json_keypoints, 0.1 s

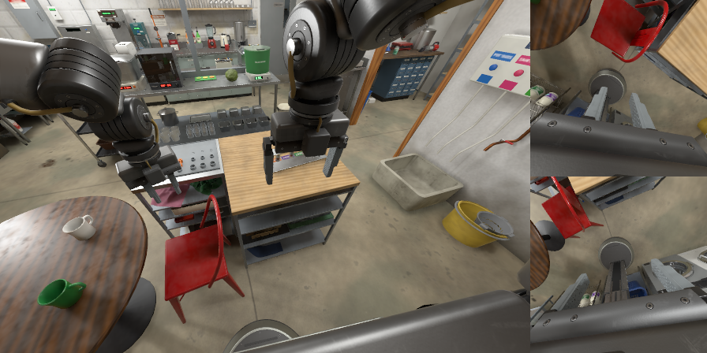R 367 -125 1359, 0 0 -100, 0 -100 0, 110. L 470 188 1241, 0 0 -100, 47 -88 0, 40. Base. Head -10 45. Camera 131 -15 1602, 70 -12 -71, -17 -98 0
{"right": {"points": [367.7, -124.9, 1478.5, 367.6, -59.9, 1358.5, 367.4, -189.9, 1358.5]}, "left": {"points": [469.9, 188.0, 1360.6, 484.1, 161.5, 1240.6, 456.0, 214.8, 1240.6]}, "base": [0.0, 0.0, 0.000], "head": [-0.175, 0.784]}

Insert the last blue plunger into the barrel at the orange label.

{"right": {"points": [367.2, -124.2, 1478.8, 367.2, -59.3, 1358.8, 367.0, -189.3, 1358.9]}, "left": {"points": [469.5, 188.5, 1360.7, 483.8, 161.9, 1240.7, 455.7, 215.2, 1240.7]}, "base": [-0.5, 0.0, -0.030]}
